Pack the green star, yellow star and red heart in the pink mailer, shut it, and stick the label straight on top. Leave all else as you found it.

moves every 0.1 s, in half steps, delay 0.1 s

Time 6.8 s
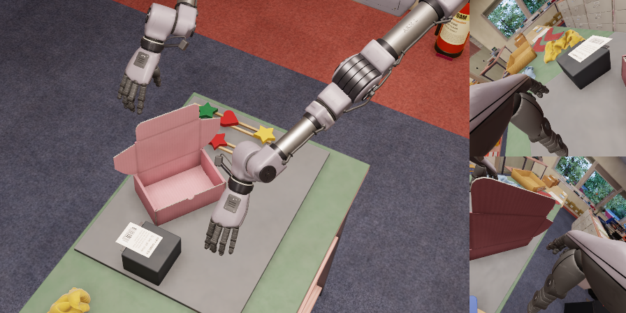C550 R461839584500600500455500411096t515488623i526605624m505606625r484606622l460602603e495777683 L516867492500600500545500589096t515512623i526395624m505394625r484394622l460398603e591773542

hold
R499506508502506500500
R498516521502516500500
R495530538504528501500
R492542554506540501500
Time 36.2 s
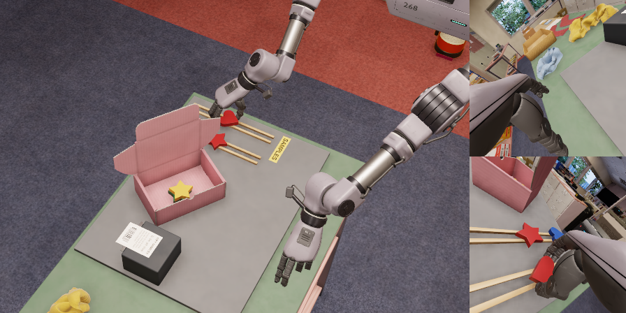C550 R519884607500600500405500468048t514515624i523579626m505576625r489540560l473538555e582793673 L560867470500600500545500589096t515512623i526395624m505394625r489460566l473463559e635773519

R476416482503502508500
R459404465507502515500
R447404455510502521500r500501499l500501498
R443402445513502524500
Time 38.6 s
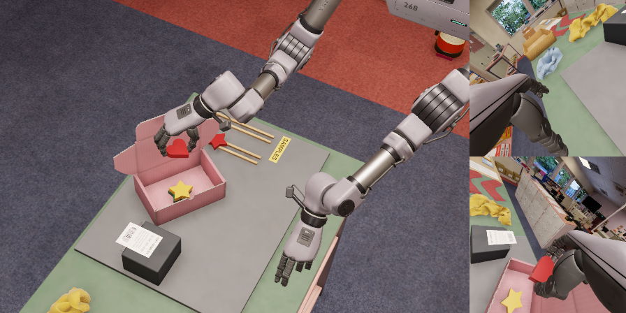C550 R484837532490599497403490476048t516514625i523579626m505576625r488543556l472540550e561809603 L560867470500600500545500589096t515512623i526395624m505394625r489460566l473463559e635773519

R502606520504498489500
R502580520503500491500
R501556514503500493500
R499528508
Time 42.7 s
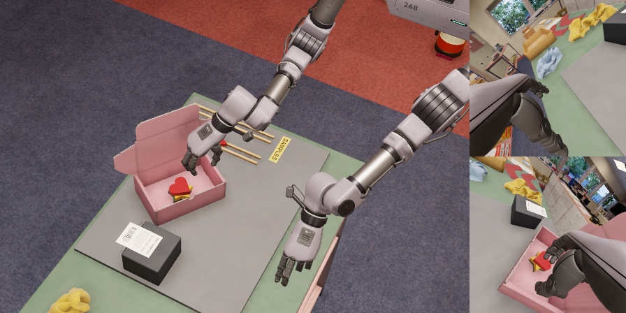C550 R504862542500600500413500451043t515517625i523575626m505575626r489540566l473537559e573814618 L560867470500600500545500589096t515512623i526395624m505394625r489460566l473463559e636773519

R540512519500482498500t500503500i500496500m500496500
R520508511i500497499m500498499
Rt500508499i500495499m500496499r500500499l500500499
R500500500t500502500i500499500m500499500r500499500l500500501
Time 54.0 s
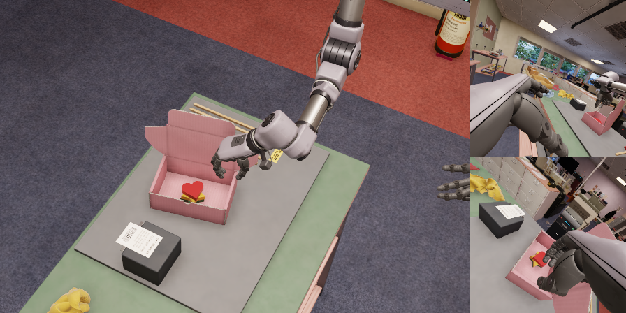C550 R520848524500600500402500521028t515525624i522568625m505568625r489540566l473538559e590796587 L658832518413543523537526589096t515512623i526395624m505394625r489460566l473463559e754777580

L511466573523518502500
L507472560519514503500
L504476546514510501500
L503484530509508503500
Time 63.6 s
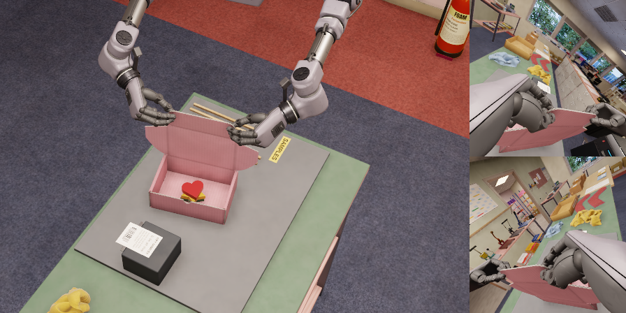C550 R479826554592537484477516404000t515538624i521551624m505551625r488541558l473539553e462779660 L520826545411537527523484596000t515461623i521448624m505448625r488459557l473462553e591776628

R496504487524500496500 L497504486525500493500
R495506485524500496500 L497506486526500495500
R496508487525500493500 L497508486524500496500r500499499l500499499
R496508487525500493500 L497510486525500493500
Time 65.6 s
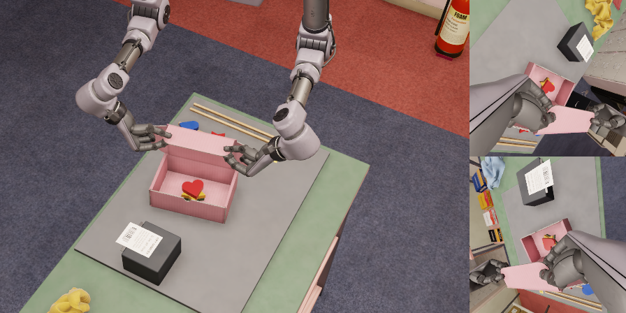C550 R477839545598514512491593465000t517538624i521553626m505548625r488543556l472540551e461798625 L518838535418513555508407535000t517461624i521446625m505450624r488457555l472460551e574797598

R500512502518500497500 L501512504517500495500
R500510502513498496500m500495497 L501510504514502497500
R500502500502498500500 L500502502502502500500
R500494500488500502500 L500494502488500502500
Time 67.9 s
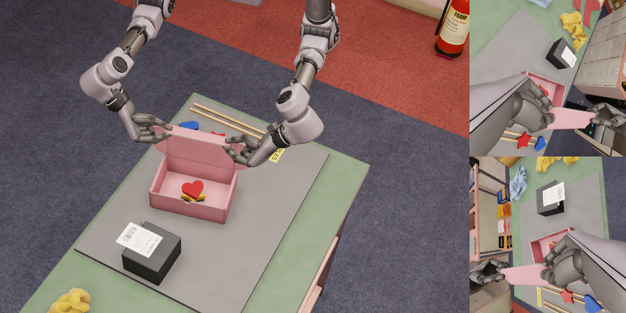C550 R477832546597522508486581443000t515539624i521552625m505550626r488543556l472540551e465794633 L518832536417523551513419557000t515461623i521448625m505449624r488457555l472460551e577793608

Rt501517493i499491496 Lt500486495i499510496m500505498
Rt500508497i500496498m500496498 Lt500493498i500504498m500502499
Rt500499500i500501500m500501500 Lt500501500i500499500m500499500
hold
Ri500501500m500501500 Li500499500m500499500
Rt499500500i500501500m500501500 Lt500500499i500499500m500499500
Rt500499500i500502500m500502500 Lt500501500i500498500m500498500
Rt500495500i501506500m500506500r500499502l500499501 Lt500506500i501493500m500493500r500501502l500501501
Rt500490499i501510500m500512499r500499505l500499504 Lt500510500i501490500m500488500r500501505l500501504
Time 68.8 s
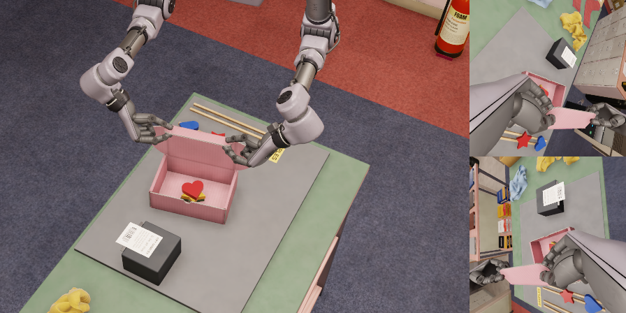C550 R477833546597522508487581443003t515535624i521554625m505553626r488543556l472540551e465794633 L518832536417522551513419557004t515464623i521445625m505446625r488457555l472460551e577793608

Rt500486499i501512500m500513499r500499505l501498506 Lt500510501i501489501m500488501r500502508l501502505
Rr500499506l501498506 Lr500502506l500502505
Rt500496500r500499505 Lt500502500r500501505l500501504
Rt500502501r500499504l500500502 Li500499500l500500503
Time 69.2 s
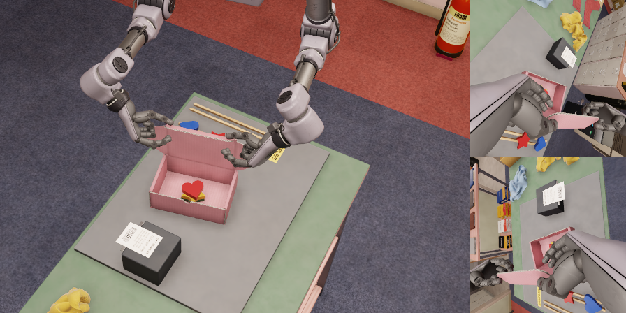C550 R477833546597522508486581443029t515522623i522567625m505566625r489541563l473538558e465794633 L518832536417522551513419557026t515474624i522433626m505433625r489460563l473463557e577793608

Rt500504501m500501501l500500501 Lt500499500r500500502
Rl500500501
Rr500500501 Lr500500501
hold
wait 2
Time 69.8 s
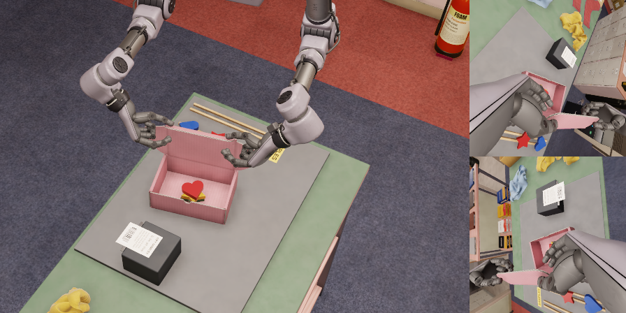C550 R477833546597522508486581443027t515526624i522567625m505568626r489540566l473538559e465794633 L518832536417522551513419557026t515473624i522433626m505433625r489460566l473462559e577793608

R490496500 L511498494
R473494499 L524494487
R455490496498500500500 L541490478498500500500
R440488497494500501500i500501501 L550488473496502503500
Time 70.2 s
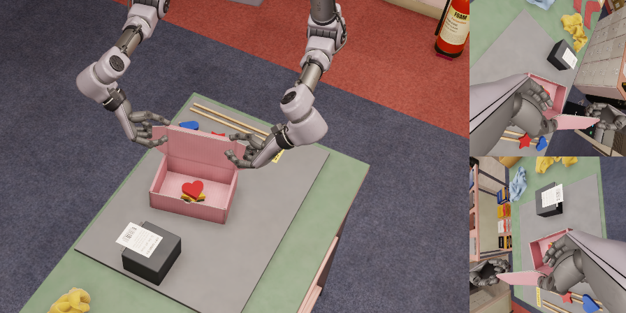C550 R474832546597522508487581443027t515526624i522567625m505568626r489540566l473538559e461795634 L521832535417522551513419557026t515473624i522433626m505433625r489460566l473462559e582792606

R446492506482498501500 L550492483485504507500t500501500i500499500m500499500
R464500517468494502500i500501500 L538500499470506512500
R478508526458492504500 L531508515460506515500m500499500
R487510527456492504500 L524510518458506516500
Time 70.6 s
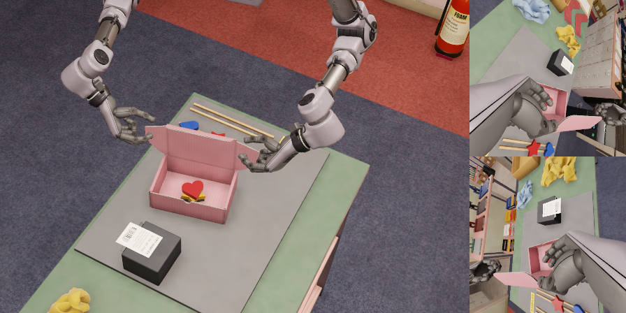C550 R465831548597525508487571431027t515526624i522568625m505568626r489540566l473538559e442792640 L530831532417525550520429568027t515474624i522432626m505432625r489460566l473462559e601786602

R491510526454492502500 L520510519458508516500
R491510526454492502500 L518510521458508516500
R491510526456492504500 L518510519458508516500
R491510526456492504500 L520512521458508516500
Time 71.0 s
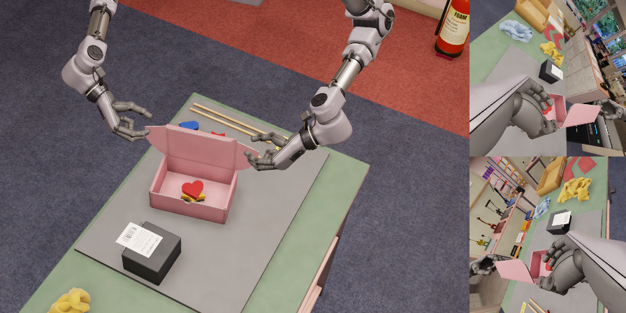C550 R463833553595530505490545411027t515526624i522569625m505568626r489540566l473538559e433785650 L534833536417529547531455584028t515474624i522432626m505432625r489460566l473462559e611778604

R491512528454492502500 L518512521456510516500
R492514526454492502500 L518514521456510516500
R496524523458492504500 L514524520462508515500
R502538522464494503500t500501500m500498500 L508538519466506512500t500499500i500502500m500501500
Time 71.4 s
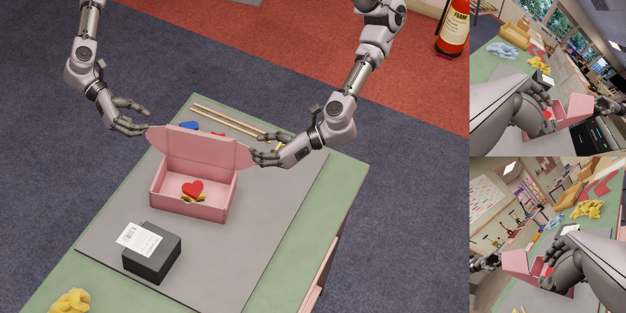C550 R461836558594533500495514401027t515526624i522569625m505568626r489540566l473538559e425779654 L538836540416533543540485590028t515474624i522432626m505432625r489460566l473462559e617773603

R506548513476496502500t500505500i500496500m500495500 L497548515475504509500t500496500i500505500m500505500
R513552504488498500500t500505500m500494500 L488552510t500495500i499506500
R516548499t500505500i500496500m500494500 L485548507t500495500i499506500m500506500
R516542497t500505500i500495500m500494500 L487540504500502500500t500496500i499506500m500506500
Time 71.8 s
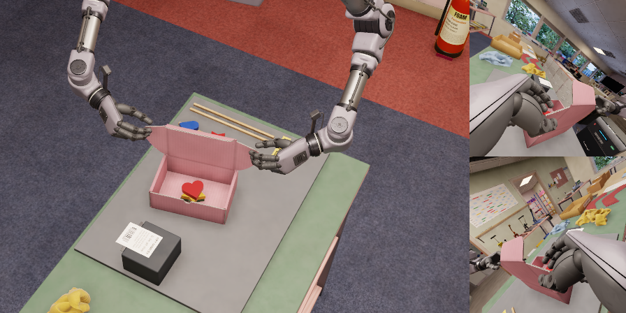C550 R463846560594534497497500400019t515530624i522565625m505563626r489540566l473538559e428782651 L537845542415534540542500591019t515471624i522437626m505436626r489460566l473462559e611778604

R510526498t500505500m500494500 L492526501t500496500i499506500m500506500
Rt500505500i500495500m500494499 Lt500496500i499507500m500506500
Rt500505500i500495500m500494499 Lt500496500i499507500m500506500
Rt500505500i500495500m500494500 Lt500496500i499506499m500506499
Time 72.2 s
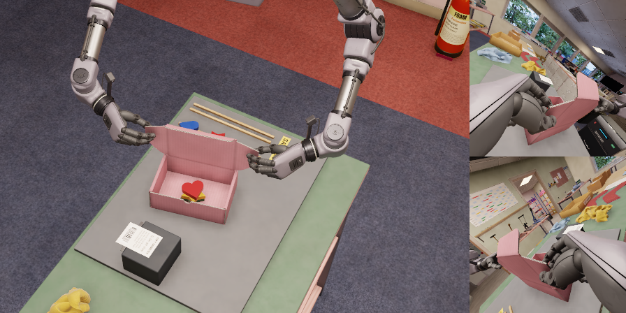C550 R464850560594534497497500400007t515536625i522560625m505555625r489540566l473538559e432786648 L536850543415534540543500590007t515466624i521444626m505444626r489460566l473462559e605782603

Rt500505500i500495500m500496500 Lt500495500m500505499
Rt500500499i500495500m500501500 Lt500498500i500503499m500501500
Ri500495500m500501499 Lt501492497i499506498m500503498r500500499
Rt501508498i500498499m500496498 Lt502485494i499510496m500506496r500500497l500500498
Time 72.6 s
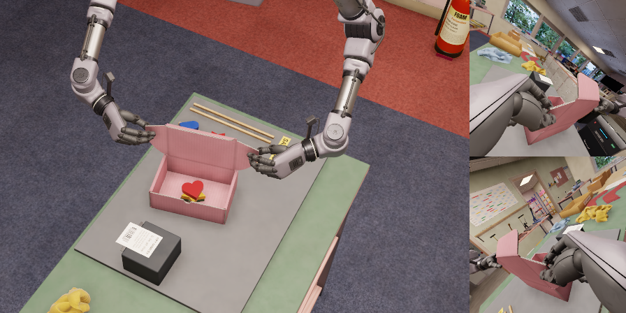C550 R464850560594534497497500400002t515537625i521554626m505553626r489540566l473538559e432786648 L536850543415534540543500590001t515464625i521447626m505448625r489460566l473462559e605782603

Rt502517496i500496498m500491497r500500497l500500498 Lt502480492i499513495m500509495
Rt503523492i499493496m500489495 Lm500508496r500500497l500500497
Rt503522491i499491496m500489494r500500497l500500497 Lr500500497
Rm500488494r500500497 Ll500500498
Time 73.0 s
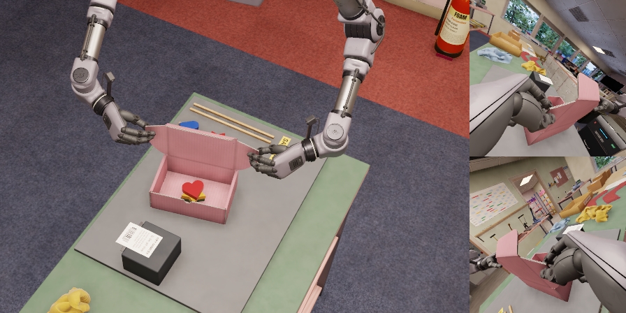C550 R464850560594534497497500400000t515540625i521554625m505552626r489540564l473538558e432786648 L536850543415534540543500590000t514462624i521449626m505449624r489460563l473462556e605782604

Rl500500498 Lr500500497l500500498
R499500496500492502500r500500497l500500498 L499500496500508500500
R498500490500480502500r500500497l500500498 L497500492500518498500r500499497l500499498
R499500484500472502500 L496500487500526498500
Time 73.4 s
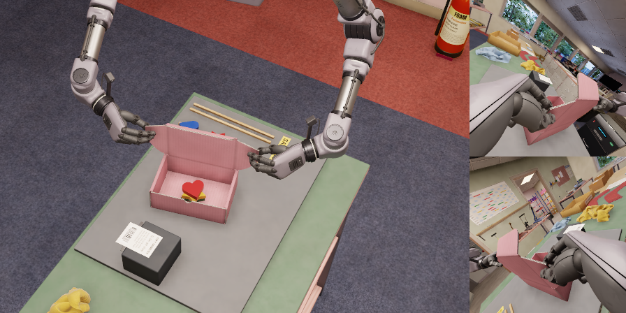C550 R464850560594535501501500400000t515540624i521554625m505552626r489540560l473538555e432786647 L536850543417534543546500589000t514462624i521449626m505450624r489460559l473462554e605783603

R499500482500470502500t502521492r500501497l500501498 L493500485500528498500
R501500484500472502500 L493500485500528498500t503481492r500499498l500499498
R501500482500472502500 L491498485497530496500
R503500483501472504500r500501499l500501498 L492498487497530496500
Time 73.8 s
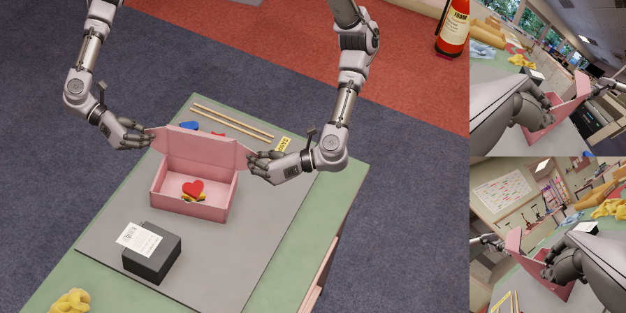C550 R464850557591536519521500402000t515539625i521553625m505551625r488541557l473539553e432791638 L535850540427536558562500578000t515463624i521449626m505450624r488458557l473461552e602787596

R503498483499470504500 L489500486498530498500m500505497r500499499l500499499
R507498481498472502500 L487500484498528498500
R508500476498474502500 L483498483497526496500
R511500474499474504500 L478498482495526497500
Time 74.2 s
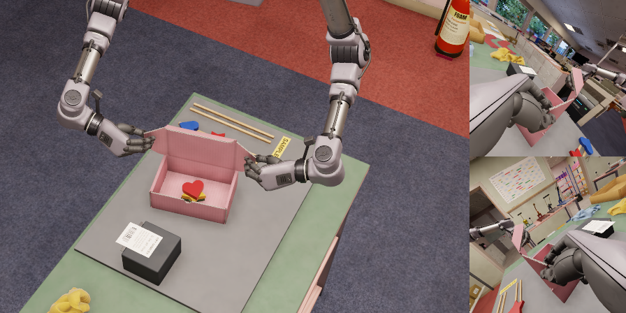C550 R464850554585538536539500408000t514539625i521553625m505551625r488542556l472539551e433795628 L533850538440538571576500565000t515463624i521449626m505451624r488457555l472460551e596792588

R514498475497474505500 L476498482495524497500
R518498476497474505500 L473498485495526497500
R520498478497476505500 L474498489495526497500
R522500478497478507500i499493497m500488493r500501499l500501500 L472500489495522497500
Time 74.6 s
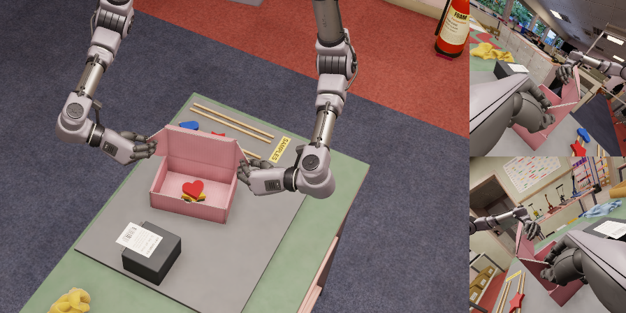C550 R467850550576541550555500417000t514539625i521552624m505552626r488542556l472539551e437798617 L529850535455541579587499550000t514463624i521450625m505450624r488457555l472460551e587796580

R524500477497480507500 L470500491495520497500
R527500479497484507500 L468500494495516495500
R527502481497484507500 L467500496493516495500i499510496m500508496
R530502484497484507500t505522492i500494498m500485492 L467502500493516495500
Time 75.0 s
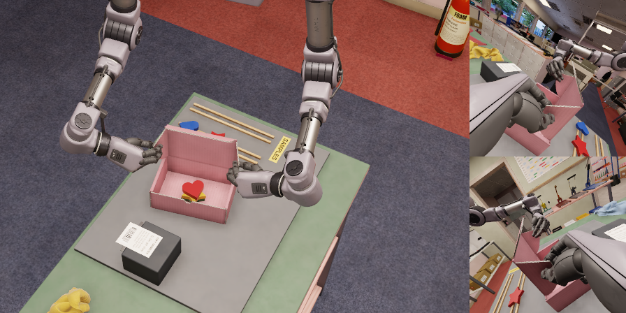C550 R470850546567545559566501425000t513540625i521552624m505553627r488543555l472540551e444800607 L524850533467545583592498538000t513462623i521450625m505448625r488457555l472460551e577799575

R530502486495484507500 L468502502493516495500
R522506486501490508500m500483490 L475504498499510494500t505481493m500510494
R511512482509498506500 L482510489506502491500
R502518479514504508500 L489516484510496490500
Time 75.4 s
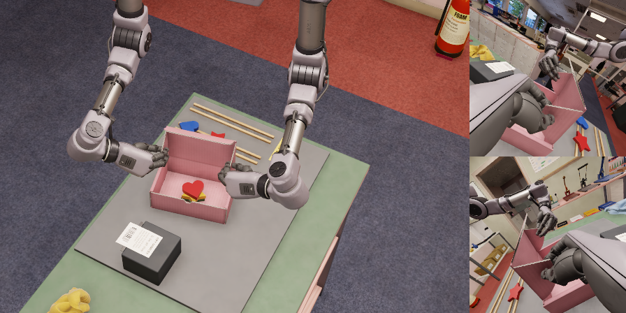C550 R474851544558548566573505432000t513539625i521552625m505555628r488543555l472540551e450801600 L520851533477548585596494529000t513463624i521450625m505447626r488457555l472460551e568800572

R500520480514506508500 L489518482510494488500
R502522479516508509500t507522491i500496498m500483489 L491520481512492488500
R500524480516506509500 L491522483512494486500t507480493i499508497m500511494
R502526479516506509500 L491524485510494486500
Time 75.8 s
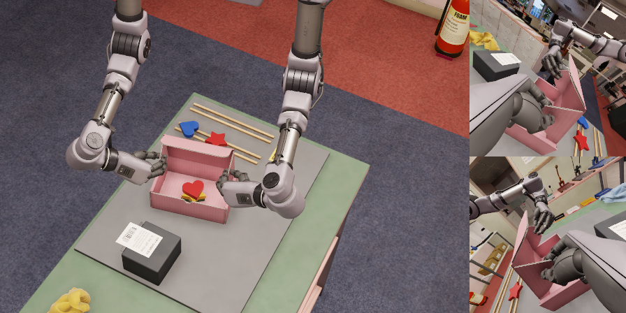C550 R473854540558542570571517431000t513539625i521552624m505555628r488543555l472540551e451800593 L519854529480542588594483530000t513464624i521451625m505447626r488457555l472460551e564800566

R501526482516504509500 L489524486510496486500
R501522486512502510500 L492520489508496488500
R502518489506500509500i500498499m500481488 L495516493502500489500
R503516491502500510500 L495514497499502492500i499506497m500513492
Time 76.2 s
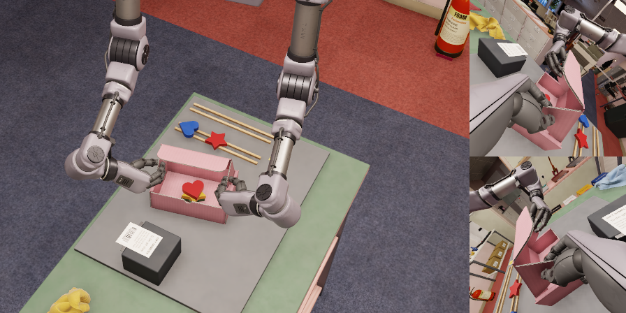C550 R472857537556537574569528434000t513539625i521551624m505556628r488543555l472540551e450799585 L518858526483538591592472529000t513464624i521451625m505446626r488457555l472460551e560799560

R503516491502498510500 L495512497499502492500
R503516491501498508500 L495512497499502492500
R503516491501496508500t508522492i500499500m500480487 L497514494499502492500
L495510497499502494500
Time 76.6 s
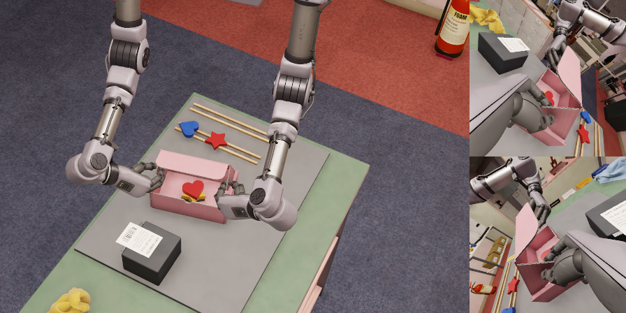C550 R471860536552538577570533437000t513539625i521551624m505556628r488543555l472540551e451798581 L518860524488539592591467526000t513463624i520452624m505445627r488457555l472460551e557799557

R504508497499500504500 Lt508480493m500515491
hold
L498502500i500504499
hold
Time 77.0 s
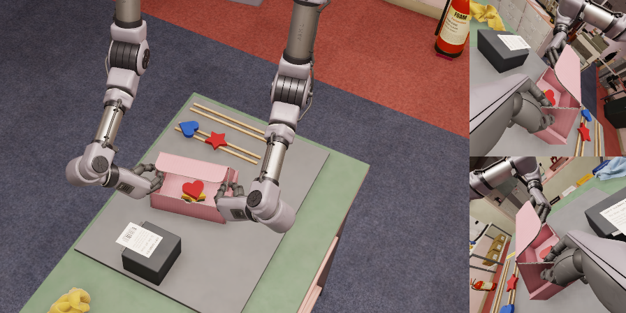C550 R471861535550538578570535438000t513538625i521551624m505555628r488543555l472540551e451797579 L518861524490538592590465525000t513463624i520452624m505445627r488457555l472460551e556798555

Rt507519494m500484491
Rt503507498i500499500m500494497
Rt500499500i500501500m500501500 Lt509480492m500516490
hold
Ri500502500m500501500
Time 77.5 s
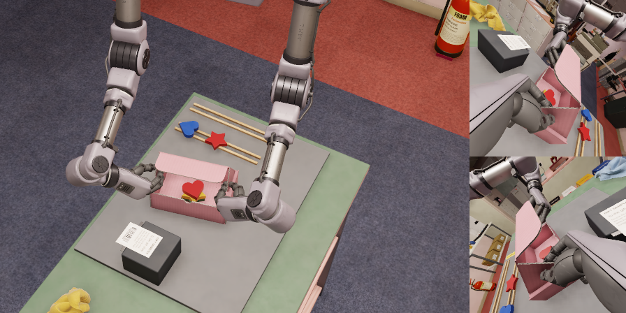C550 R471861535550538578570535438002t513536625i521551624m505556628r488543555l472540551e451797579 L519861524490539592590465524000t513463624i520452625m505446627r488457555l472460551e556798555

R502502502t500501499i500502500
Rt501499499i500503500m500503499
Rt501496499i501507501m500507499r500499503l500499502
Rt502495499i501509501m500507498r500499505l501498505
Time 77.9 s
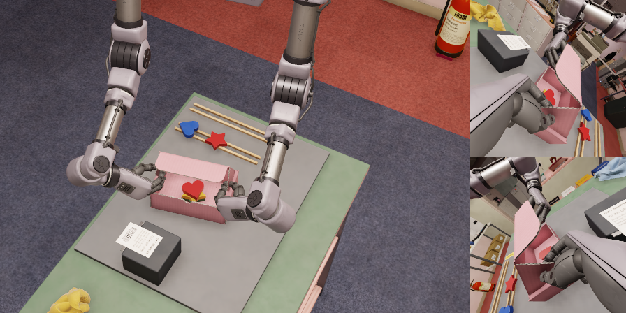C550 R472861535550539577569535437006t513534625i521553624m505558628r488543555l472540551e452798580 L519861524490539592590465524000t514463624i520452625m505446627r488457555l472460551e556798555

Rt503496499m500504498r500499505l501498506
Rm500500499r500499505l500499505
Rt501500500r500499505l500499504
R500500498498500500500t500499501i500503501m500502500r500499504
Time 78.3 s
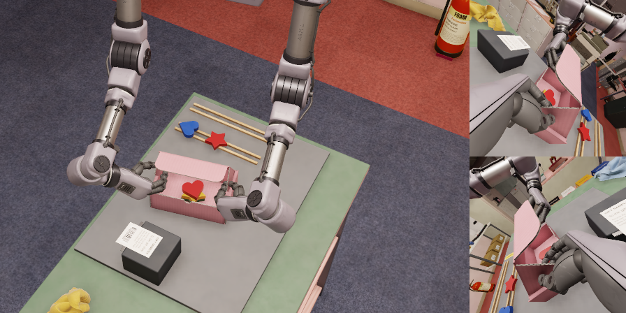C550 R472861535550539577569535437019t515529624i522562625m505564626r488542561l473538557e452798580 L519861524490539592590465524000t514463624i520452625m505446627r488457555l472460551e556798555

R495500485490500502500t500497501i500505501m500504500r500499503 Lt509480493i500504498m500517489
R492500469483500505500
R490498455477500506500i500503500
R489498453473500507500t500501500i500500499m500500499 Li500503499m500516490
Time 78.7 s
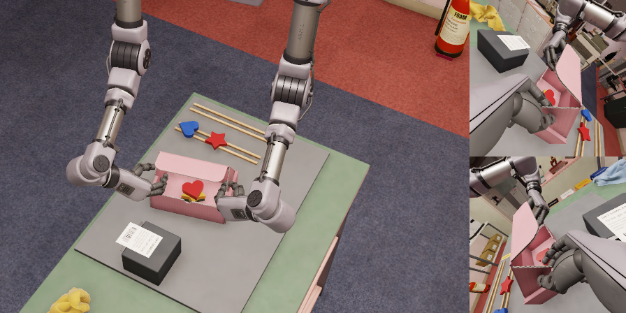C550 R471861532550545574569532435024t515527625i522566626m505566626r489540565l473537559e452797579 L519861524490539592590465524000t514463624i520452625m505446626r488457555l472460551e556798555

R475492464467500508500t500498500i500503500m500503500
R458482479461500507500t500494500i501506500m500506500
R442474503456504506500t500490499i501509500m500509500
R439470521456510502500t500489500i501510500m500511500
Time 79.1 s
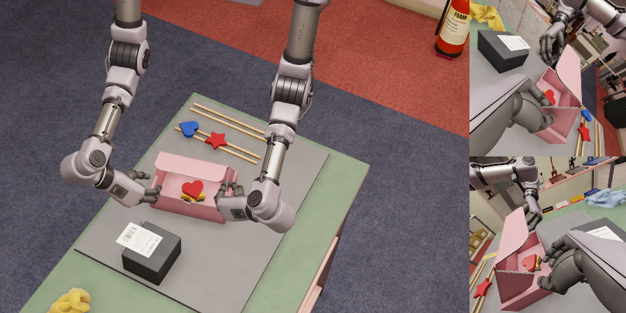C550 R466860524547563562567520429030t515524625i522570626m505570625r489540566l473537559e450798581 L518861524490539592590465525000t514463624i521451625m505445627r488457555l472460551e556798555

R456470537456520494500t500489500i501511500m500511500
R477472541457526486500t500489500i501511500m500511500
R492470544458528481500i501508500m500508500
R494464546456530482500
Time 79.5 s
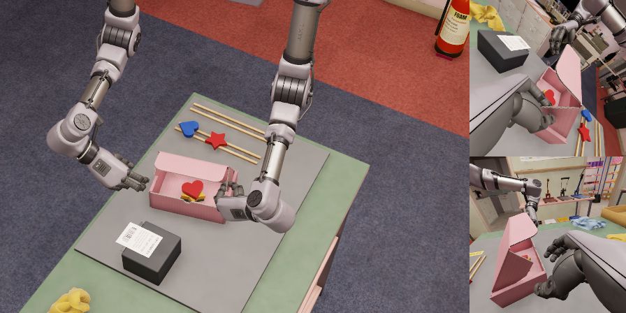C550 R458855528554577534558495419057t515511625i524583626m505583625r489540566l473537559e442800603 L518861524490539592590465525000t514463624i521451625m505445627r488457555l472460551e556798555

R502460546456532482500
R511458547458532481500
R524460544458534483500
R536466542461536485500
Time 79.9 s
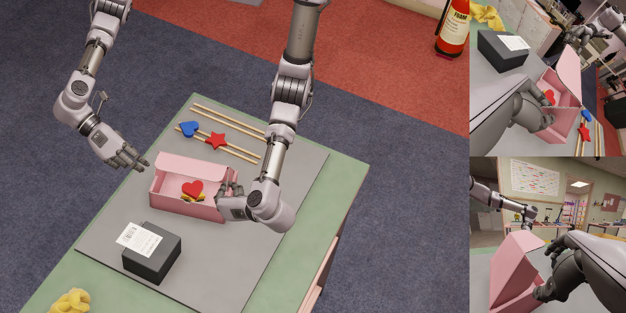C550 R459847536566576498539464415065t515507624i524587626m505587625r489540566l473537559e435795630 L518861524490539592590465525000t514463624i521451625m505445627r488457555l472460551e556798555

R553478537463540486500 Lt509480493i500502499m500517489
R567486531465542488500
R563504513476532492500
R554518494487520496500
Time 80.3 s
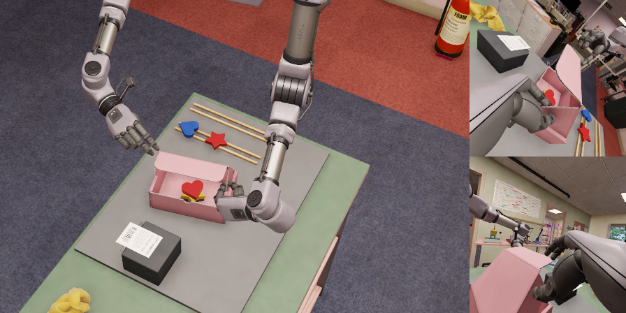C550 R469841541566565461513439421065t515507624i524587626m505588625r489540566l473537559e443787648 L518861524490539592590465525000t514463624i521451625m505445627r488457555l472460551e556798555

R539524481
R531522482
R516516489
hold
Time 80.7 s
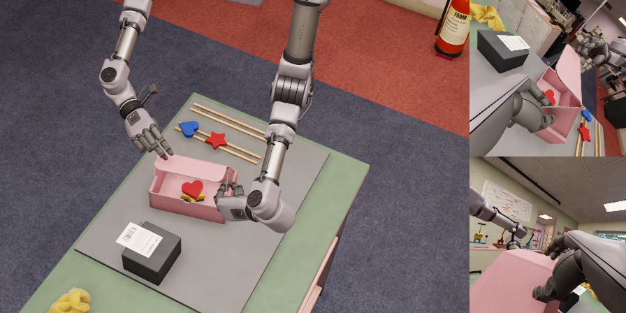C550 R478845539563561452505435424065t515507624i524587626m505588625r489540566l473537559e456789646 L518861524490539592590465525000t514463624i521451625m505445627r488457555l472460551e556798555

R500502498
Rt498500500
Lt508484495m500514492
Rt497500500 Lt503494498i500501499m500505497
